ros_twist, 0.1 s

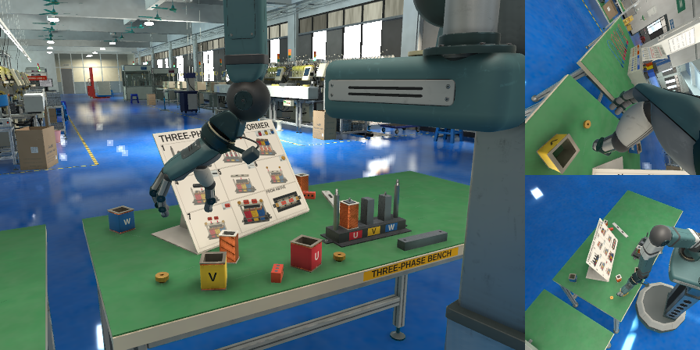R 393 288 178, 29 -14 -95, 43 90 0, 65, tips 15 7 125, 21 87 126, 4 86 126. Base. Camera -301 635 416, 78 -59 -23, -61 -79 -1

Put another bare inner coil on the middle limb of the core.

twist: {linear: {x: 0.127, y: -0.173, z: -0.063}, angular: {x: 0.01, y: 0.01, z: -0.47}}
gripper: {position: 0.065}
thumb: {thumb_x: 0.000, thumb_y: 0.000, thumb_z: 0.000}
index: {index_x: 0.000, index_y: 0.000, index_z: 0.000}
middle: {middle_x: 0.000, middle_y: 0.000, middle_z: 0.000}
cmd_vel: {linear: {x: 0.000, y: 0.000}, angular: {z: 0.00}}
